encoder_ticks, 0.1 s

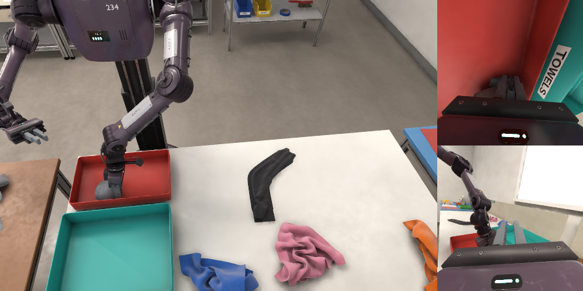R joints -41 32 23 101 -53 54 172, 352 -278 1093, 64 75 18, 71 -66 26, 15. L joints 67 -1 -124 71 -38 -31 71, 458 -68 850, 37 -12 -92, 93 5 37, 13. Torso joints 915. Base. Camera 1037 232 1873, -60 10 -79, 13 99 3
1585,2412,2314,3194,1450,2664,4011,15,2814,2035,642,2854,1621,1701,2857,13,915,0,0,2048

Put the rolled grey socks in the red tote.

1586,2412,2313,3194,1450,2665,4010,15,2814,2035,642,2854,1621,1700,2857,40,915,0,0,2048
